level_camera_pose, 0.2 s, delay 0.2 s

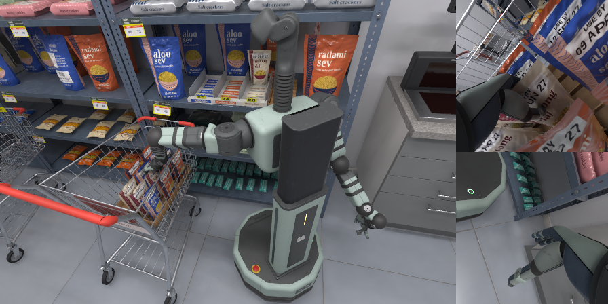R 589 1183 673, 20 97 -12, -12 15 98, 81, tips 13 -10 103, 18 89 104, 3 90 105, -11 90 102. L -507 1004 967, -5 100 4, 94 6 -32, 30, tips 12 -18 105, 18 -61 106, 3 -61 105, -10 -61 102. Base. Camera 1631, -5 67 74, 100 8 0
R647796418520597488488515598081t500500500i500500500m500500500r500500500 L373751492495600504594506468030t500500500i500500500m500500500r500500500 B500500500

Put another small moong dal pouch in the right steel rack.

R647796418519597488488515598081 L373751492495600504594506468016t500494500i500509500m500508500r500508500
